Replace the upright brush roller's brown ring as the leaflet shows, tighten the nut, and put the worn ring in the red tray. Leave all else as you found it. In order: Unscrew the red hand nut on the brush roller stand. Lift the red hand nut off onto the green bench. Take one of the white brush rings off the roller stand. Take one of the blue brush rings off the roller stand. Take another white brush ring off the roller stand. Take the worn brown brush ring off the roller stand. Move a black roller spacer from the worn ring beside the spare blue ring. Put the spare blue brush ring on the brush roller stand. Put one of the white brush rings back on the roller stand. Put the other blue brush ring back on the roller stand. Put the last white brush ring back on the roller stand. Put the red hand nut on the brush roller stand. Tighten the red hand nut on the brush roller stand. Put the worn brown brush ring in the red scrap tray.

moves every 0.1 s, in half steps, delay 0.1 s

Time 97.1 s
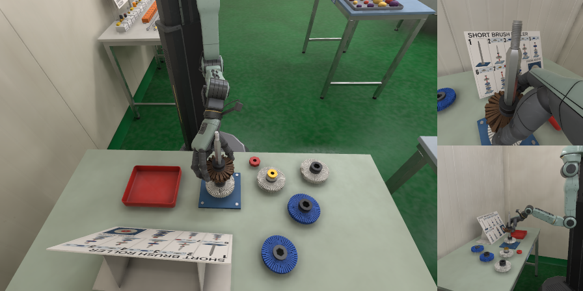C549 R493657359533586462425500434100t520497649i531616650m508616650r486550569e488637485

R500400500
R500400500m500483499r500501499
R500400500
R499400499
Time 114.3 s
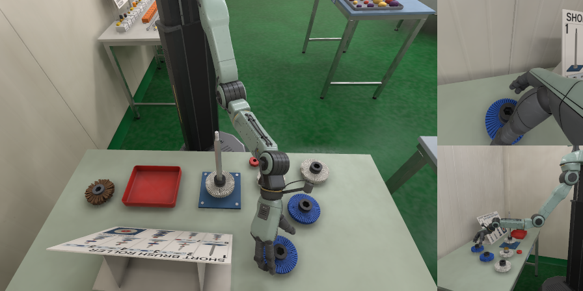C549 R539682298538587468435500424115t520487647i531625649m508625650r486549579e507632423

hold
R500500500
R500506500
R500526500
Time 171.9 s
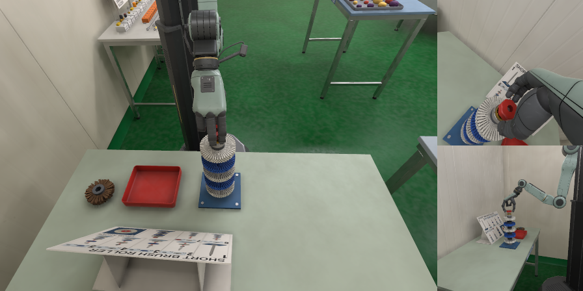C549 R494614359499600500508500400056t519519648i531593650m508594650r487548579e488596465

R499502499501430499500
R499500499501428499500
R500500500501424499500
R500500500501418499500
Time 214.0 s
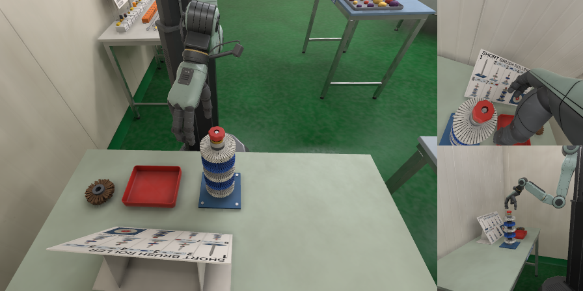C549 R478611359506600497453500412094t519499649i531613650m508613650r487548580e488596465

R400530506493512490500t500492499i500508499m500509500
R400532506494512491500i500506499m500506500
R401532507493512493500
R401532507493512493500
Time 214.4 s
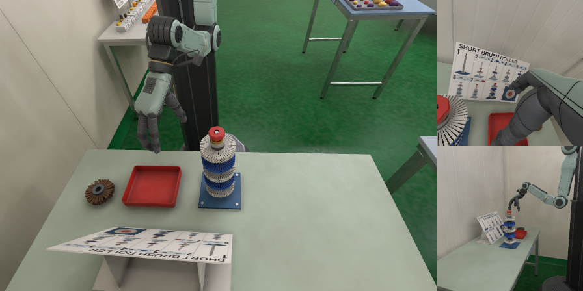C549 R456617361514599492446501416115t519488648i531624649m508625650r487548580e484596468

R401532507492512491500
R400532506492512491500
R400532506493512493500
R400530506492512494500
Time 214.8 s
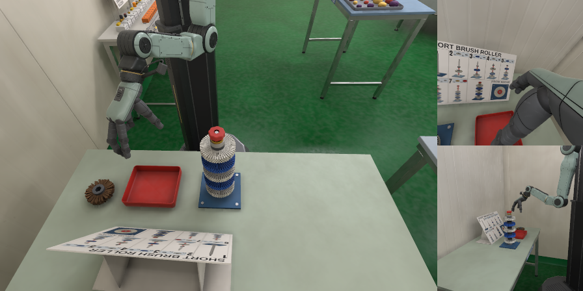C549 R434625362521597485439501421115t519487648i531625649m508626650r487548580e480596467

R399532509492512494500
R401530507493512493500
R400532506493512493500
R400532506492512494500
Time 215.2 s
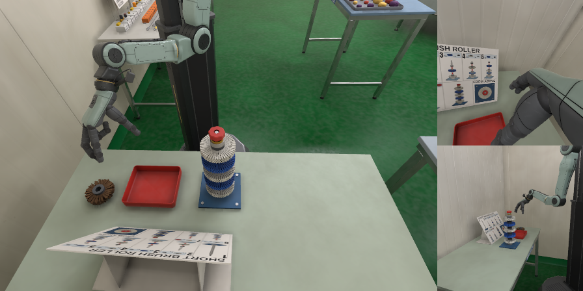C549 R412631364526594478432501426115t519487648i531625649m508626650r487548580e472594464

R401532507492512494500
R401530507492512494500
R402530506492512494500
R404530504492512494500
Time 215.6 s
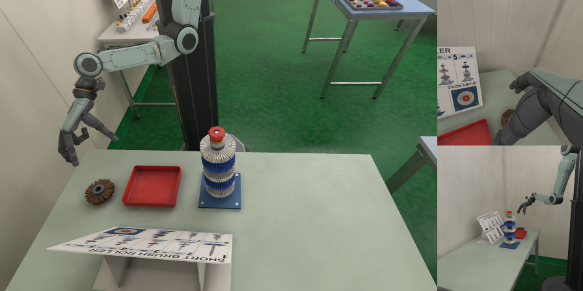C549 R390638365529591470427501432115t519487648i531625649m508626650r487548580e461591459

R409528504492512494500
R429522505493510496500
R455514502496506499500
R480506500499504501500
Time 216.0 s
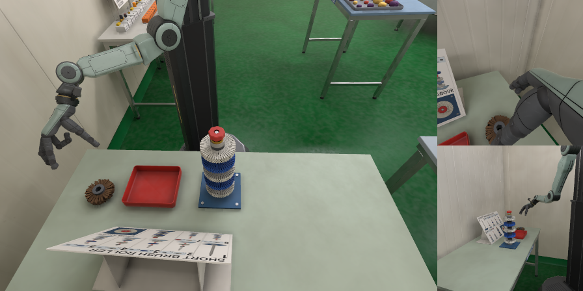C549 R371644366532587461422501438115t519487648i531625649m508626650r487548580e447585455

R496502499
hold
hold
hold
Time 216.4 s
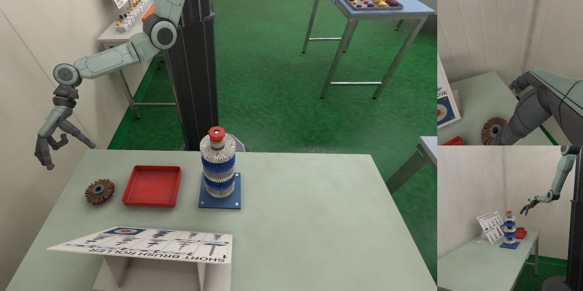C549 R368645366531587460420500439115t519487648i531625649m508626650r487548580e445583454

R500508500e501508501
R500522500e500522500
R503536500e500536500
R501546499e500540500
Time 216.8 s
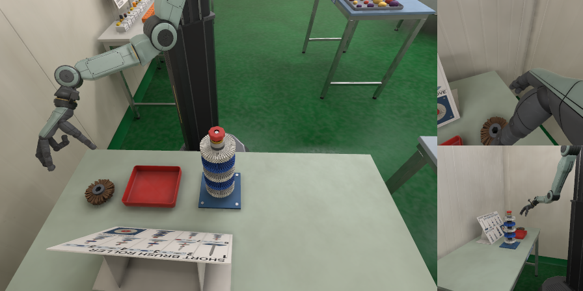C549 R368648366530587460420500439115t519487648i531625649m508626650r487548580e445586454

R500552500e499540499
R500546500e500540500
R500538500e500540500
R500536500e500540500
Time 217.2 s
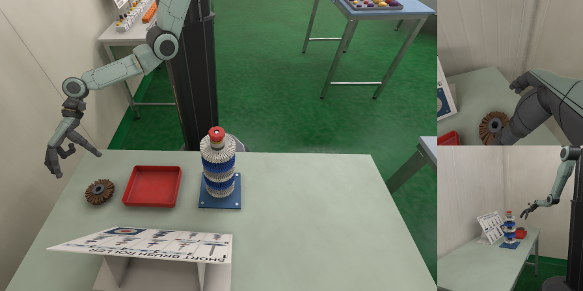C549 R368659366531587460421500439115t519487648i531625649m508626650r487548580e444595454

R500538500e500540500
R500538500e501540501
R500540500e500540500
R500540500e500540500
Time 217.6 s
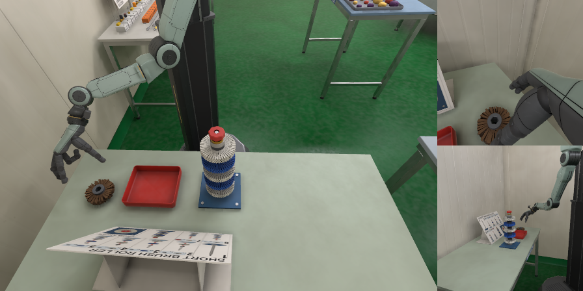C549 R368667366530587460420500439115t519487648i531625649m508626650r487548580e445603454

R500536500e501542501
R500526500e503542503
Re503526503
hold
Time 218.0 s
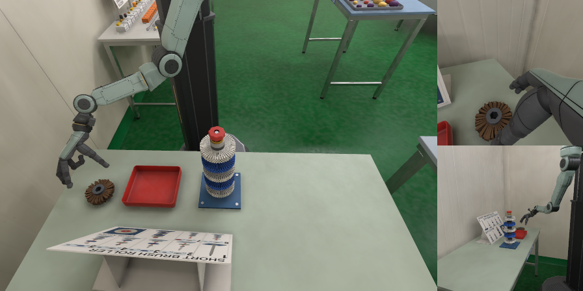C549 R368675366530587460420500439115t519487648i531625649m508626650r487548580e445613454

hold
hold
hold
R507514493
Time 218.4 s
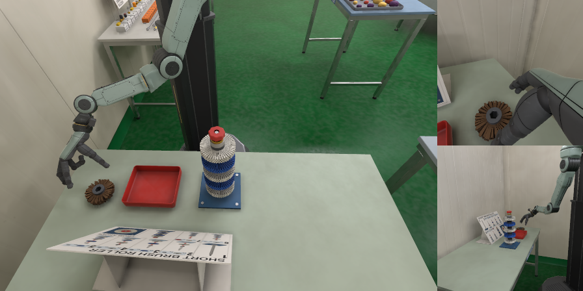C549 R368675366530587460420500439115t519487648i531625649m508626650r487548580e445614454

R514530483
R520542475
R520548472
R519546479
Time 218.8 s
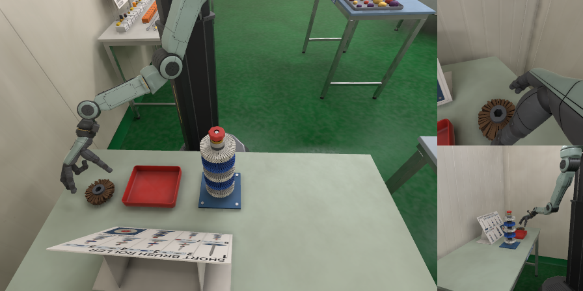C549 R371681362531587461421500439115t519487648i531625649m508626650r487548580e445613452

R514540486t500501500i500495501m500498500
R507534490t500504501i500492501m500495500
R506528492t500507501m500492500
R504516496t500508501i500496500m500495500
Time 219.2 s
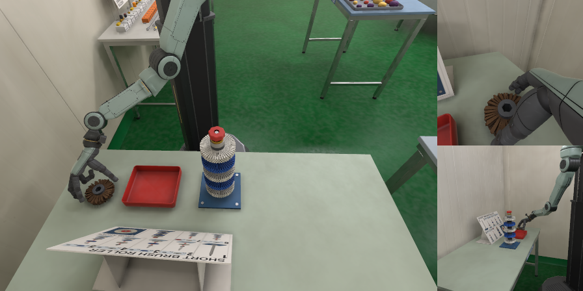C549 R374690359531587460421500439113t519489648i531620650m508623650r487548580e443611449

Ri500496500m500495500
Rt500499500i500501500m500495500
Rt501507501i500497501m500497500
R500500500t501524502i499490501m500492500r500501497
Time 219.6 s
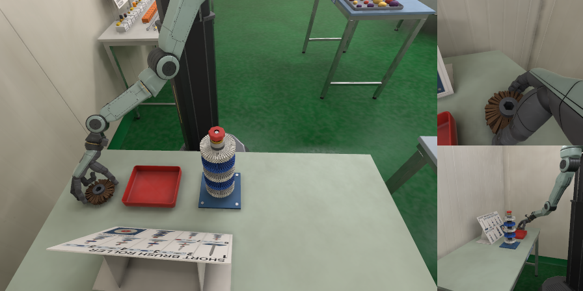C549 R374692358531587460420500439105t519493648i531617650m508617650r487548580e443610448

Rt501538501i499482502m500485500r500500496
Rt501538501i499481502m499482500
Rt501535500r500500497
R500496500t501532500i499482501m500483499r500500497
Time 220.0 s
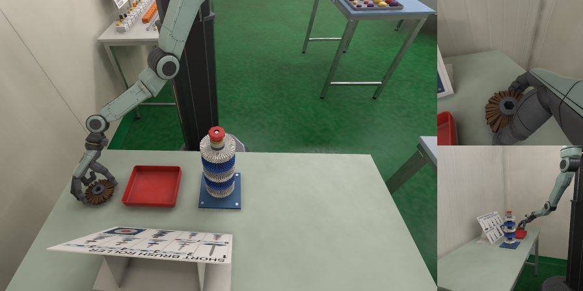C549 R374692358530587460420500439100t519498649i531617650m508617650r487548576e443610448

R500478500r500500497
R503458503t501531501r500501497
R520450506t501530501i499484502m500485500r500501497
R537450506t501527501i499486502m499487500r500501497
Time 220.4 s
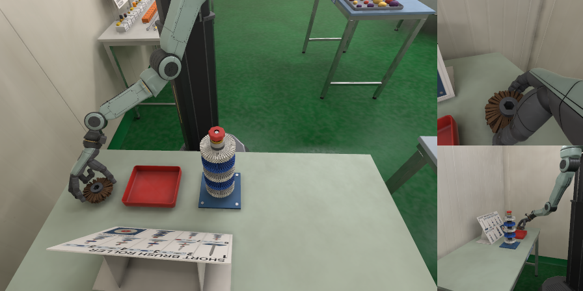C549 R374687358530587460420500439100t519497649i531616650m509616650r487549572e445612450

R561462511500502500500t501526501i499487501m499488500r500501497
R580476514t501525501
R595484517499502499500r500501498
R599484518499502499500t501523502i499487502m500488500r500501499
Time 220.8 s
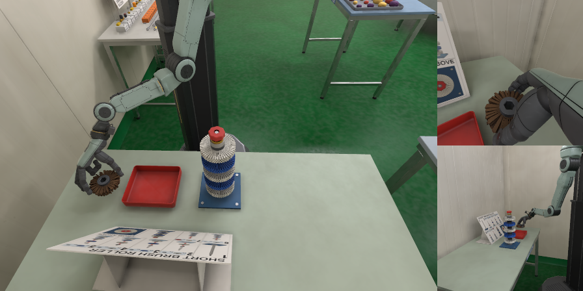C549 R387679360529587460420500441100t519497649i531616650m508617650r487550568e459620457

R602486518499502499500t501522502i500488502m500489500
R600486517499502499500t501521502i500489502m500490500
R600486517500502497500t501523501i500488501m500489500
R596486515500502497500t501524501i499487501m500488500
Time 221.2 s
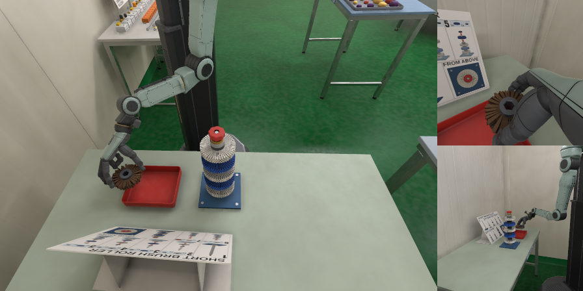C549 R408675364528587459418499443101t519496649i531616650m508617650r487551567e477626469

R578488514t501525501
R554492509t501523502i499488502m500489500
R530496505499500499500t501521502i499489502m500490500
Rt501520502
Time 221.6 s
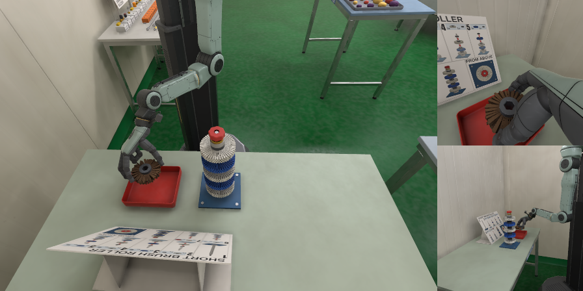C549 R425672367527587459417499444101t519497649i531616650m508617650r487551567e486627478

Rt501522502
Rt501524501i499487501m500488500
R501502499t501525501
R504512493
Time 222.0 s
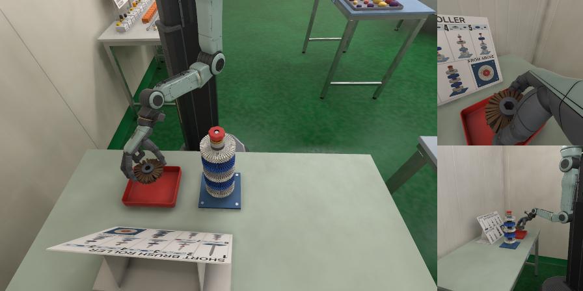C549 R427672368528586458417500444101t519496649i531616650m508617650r487551567e487627479

R509526483t501524502
R510542479t501522502i500488502m500489500
R510558479t501521502i500489502m500490500
R507558487
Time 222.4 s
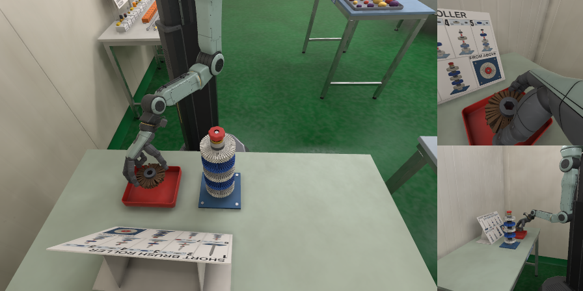C549 R428678364528586458417500444101t519496649i531616650m508617650r487551567e486627478

R503548497t500519502i499490501m500491500
R501536501t500508501i500496500m500496500
R500528500t501500500i500501500m500501500
R500516500t500499500
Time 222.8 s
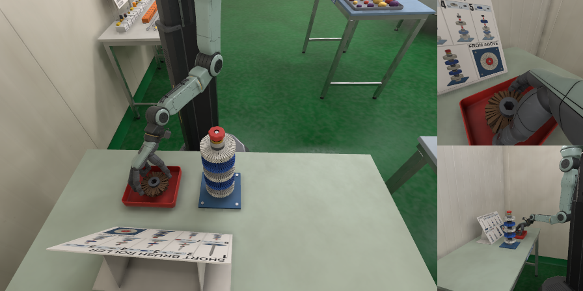C549 R429689363528586458417500444101t519496649i531616650m509617650r487551567e485627476

Ri500501500m500501500
hold
Rt500499500i500502500m500502500
Rt500495499i500504500m500506500r500499502
Rt500493499m500507500r500499506
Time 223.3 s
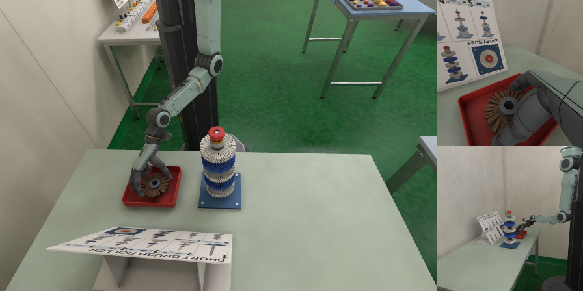C549 R429691363528586458417500444106t519494648i531619650m509619650r487551567e485627476

Ri499503500r500497508
Ri499503500r500498508
Rr500499506
hold
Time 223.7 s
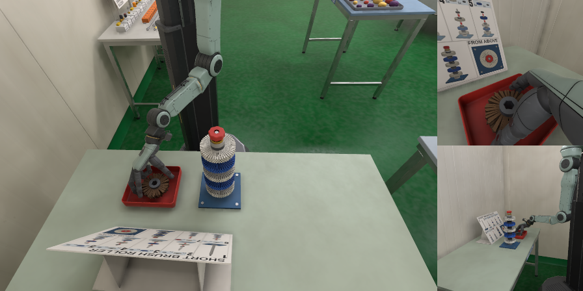C549 R429691363528586458417500444115t519487647i531625649m509626650r487548576e485627476

hold
R500482500r500500501
R500460500
R503438506t501500500
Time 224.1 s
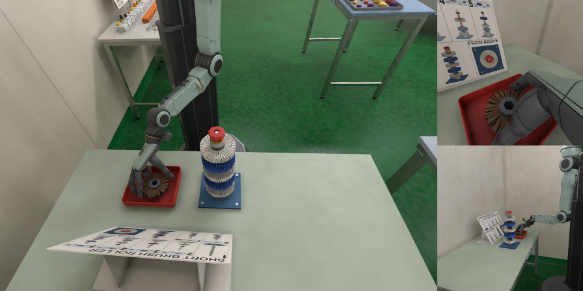C549 R429690363528586458417500444115t519487647i530623650m509626650r487548579e485627476

R505420514
R511412526
R518414536501500499500
R521414541
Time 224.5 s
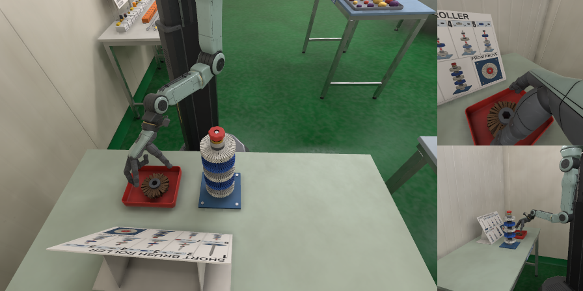C549 R430673366527586458417499445115t520487647i530623650m509626650r487548580e488627480

R522416543
R522418543
R521422541
R515438533
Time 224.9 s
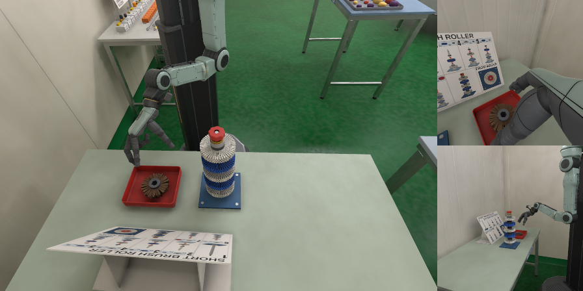C549 R435654375527587458417499445115t520487647i530623650m509626650r487548580e493627486

R511456523
R507476513
R503492503
hold
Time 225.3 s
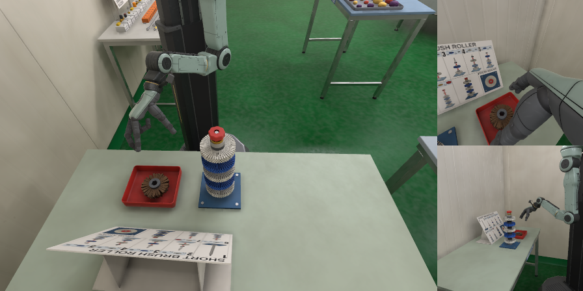C549 R438644381527587458417500445115t520487647i530623650m509626650r487548580e495626489

hold
hold
hold
hold
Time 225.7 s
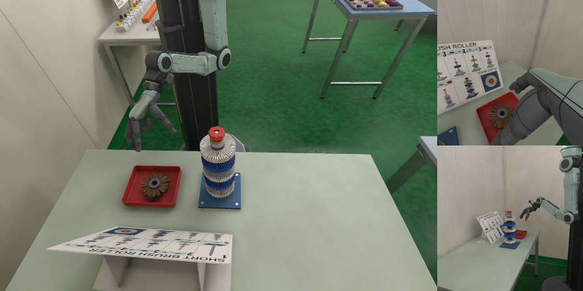C549 R438644381528587458417500444115t520487647i530623650m509626650r487548580e494626488

hold
hold
hold
hold
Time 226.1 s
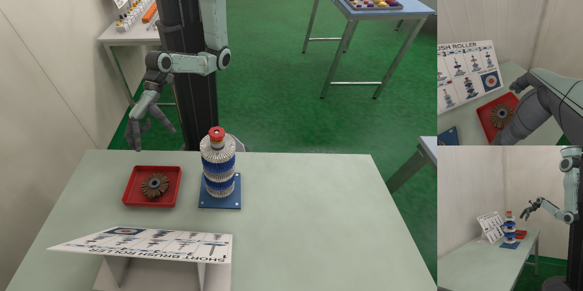C549 R438644381528587458417500444115t520487647i530623650m509626650r487548580e494626488

hold
hold
hold
hold
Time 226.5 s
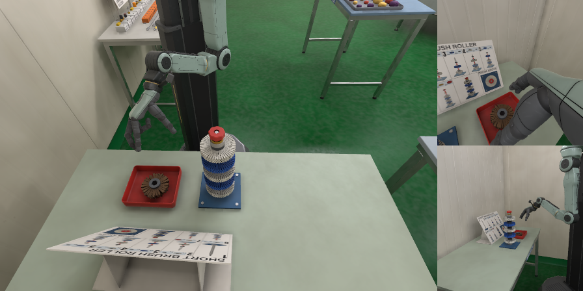C549 R438644381528587458417500444115t520487647i530623650m509626650r487548580e494626488

done
